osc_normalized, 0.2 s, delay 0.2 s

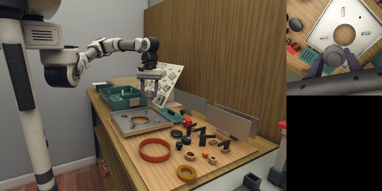R 580 -123 1009, 0 -2 -100, -66 75 -1, 51. Base. Camera 139 -685 1217, 56 78 -29, 81 -58 1

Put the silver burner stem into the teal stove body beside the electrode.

[0.059, 0.334, 0.026, 0.002, -0.008, 0.010, 0.26, 0.000, 0.000, 0.000]
